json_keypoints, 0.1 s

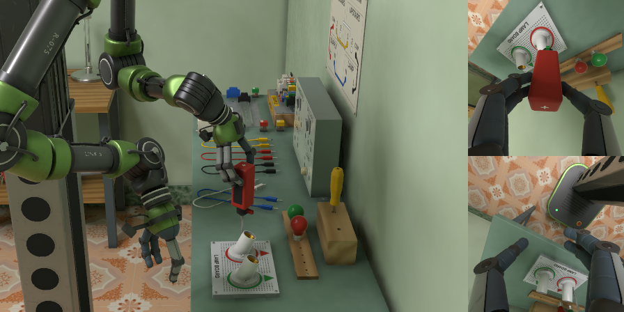R 160 -243 115, 0 0 -100, -57 82 0, 56, tips 0 -37 145, 12 36 146, -12 36 147. L 342 -16 213, 29 -27 -92, 66 75 -1, 35, tips 0 26 145, 12 -27 146, -12 -26 146. Base. Camera 227 -1395 906, 6 91 -42, 100 -6 1
{"right": {"points": [159.8, -243.1, 235.1, 181.3, -274.3, 115.1, 138.2, -212.0, 115.1], "thumb": [0.0, -37.0, 145.5], "index": [11.5, 35.5, 146.4], "middle": [-11.5, 36.1, 146.5]}, "left": {"points": [307.1, 15.8, 323.1, 360.7, 4.4, 212.8, 323.9, -37.1, 213.1], "thumb": [0.0, 26.4, 144.7], "index": [11.5, -26.5, 146.2], "middle": [-11.5, -25.7, 146.0]}, "base": [0.0, 0.0, 0.000]}

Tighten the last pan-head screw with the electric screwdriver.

{"right": {"points": [160.2, -243.1, 235.1, 181.7, -274.5, 115.1, 138.2, -211.8, 115.1], "thumb": [0.0, -37.4, 145.4], "index": [11.5, 35.5, 146.1], "middle": [-11.5, 36.4, 146.7]}, "left": {"points": [306.6, 14.9, 322.0, 354.2, -0.9, 211.1, 327.5, -31.5, 211.5], "thumb": [0.0, -1.9, 134.4], "index": [11.5, 0.2, 136.4], "middle": [-11.5, -0.4, 136.3]}, "base": [-0.1, 0.0, 0.000]}
